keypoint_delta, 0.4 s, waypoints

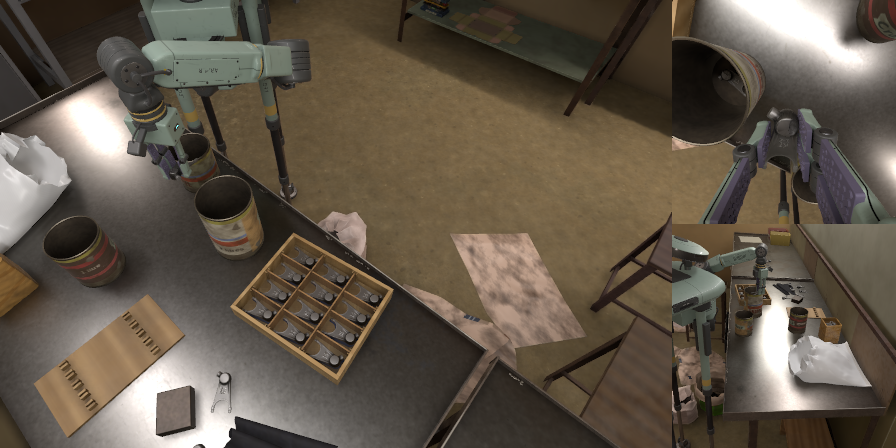R -347 620 577, -1 100 1, -98 -1 19, 26. Base. Camera 840, -1 82 57, 100 1 0

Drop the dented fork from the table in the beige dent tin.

R597515442484499502517500496 B500500500
